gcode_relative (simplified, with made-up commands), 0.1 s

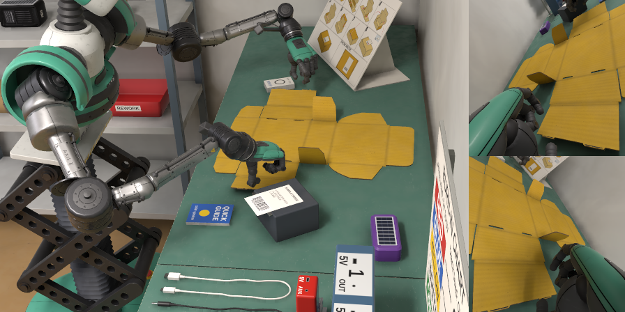R 536 -119 46, 10 10 -99, 66 74 14, 30, tips 16 16 107, 16 78 108, 7 43 74, -10 40 66, -21 39 60. L 592 402 49, 5 -13 -99, -48 86 -14, 30, tips 16 -16 107, 16 -78 107, 6 -44 74, -10 -40 66, -21 -39 60. Base. Camera 708 -1508 982, -15 84 -53, 99 13 -8

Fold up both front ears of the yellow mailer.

T1 G91 G1 X0.1 Y0.0 Z-7.7 A0.0 B0.0 C0.0 S29.9
T2 G91 G1 X0.2 Y-0.7 Z-6.7 A-0.2 B-0.2 C0.2 S30.2
